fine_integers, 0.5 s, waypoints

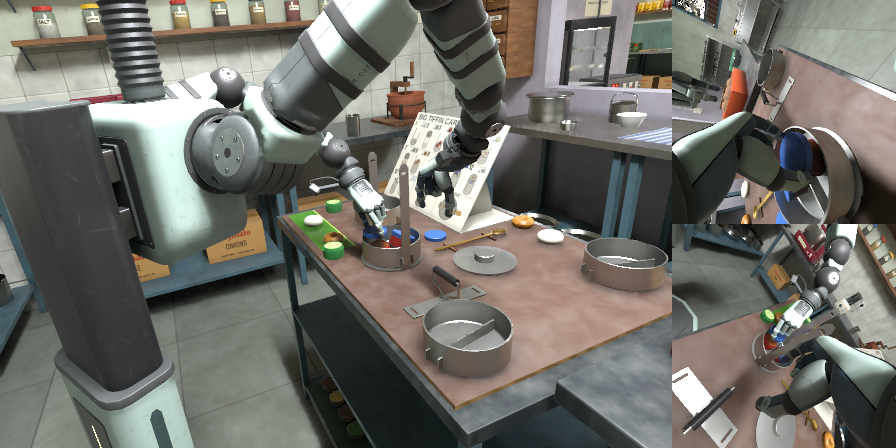R 407 -311 977, 0 0 -100, 37 93 0, 38, tips 12 4 104, 13 73 105, 6 36 62, -8 34 55. L 465 -131 875, 24 -12 -96, 42 91 -1, 35, tips 12 -6 104, 13 -69 105, 5 -37 53, -8 -35 48. Base. Camera -303 -647 1268, 72 59 -37, 60 -79 -9
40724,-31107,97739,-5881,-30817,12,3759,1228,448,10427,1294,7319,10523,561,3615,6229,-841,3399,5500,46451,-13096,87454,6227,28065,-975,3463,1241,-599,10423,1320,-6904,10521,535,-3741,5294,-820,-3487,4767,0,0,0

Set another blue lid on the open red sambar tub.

40725,-30979,97789,-5939,-30946,-82,3776,1233,461,10429,1201,7398,10518,562,3616,6239,-840,3395,5460,46936,-13732,86254,6237,28034,-1021,1947,1352,-2299,10300,1464,-5049,10226,535,-3743,5284,-819,-3562,4690,7,-61,1
